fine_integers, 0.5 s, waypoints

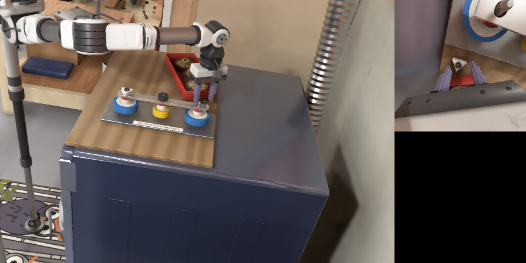R 831 -41 48, 0 0 -100, -87 -49 0, 43. Base. Camera 784 -1221 773, 3 81 -59, 99 7 15
83076,-4073,4793,27075,-15869,-8,4324,0,0,0

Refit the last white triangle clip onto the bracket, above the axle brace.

83034,-3993,2391,27078,-15861,-8,4324,-12,-18,-1
